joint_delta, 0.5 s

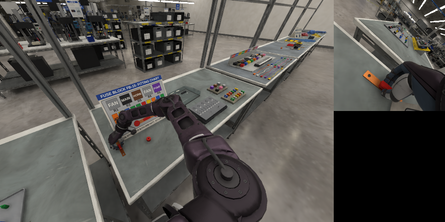R joints 77 40 -105 70 126 -44 -69, 539 -142 16, 0 -1 -100, 20 98 -1, 12, tips 12 25 105, 20 49 105, 5 49 105, -8 34 56, -18 33 50. Torso joints 760. Base. Head -49 41. Camera 107 -66 589, 50 -56 -66, -75 -66 0

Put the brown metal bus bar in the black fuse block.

R544553470628451535587488t502521493i498489497m500494496r500500496l501501496 B500500500
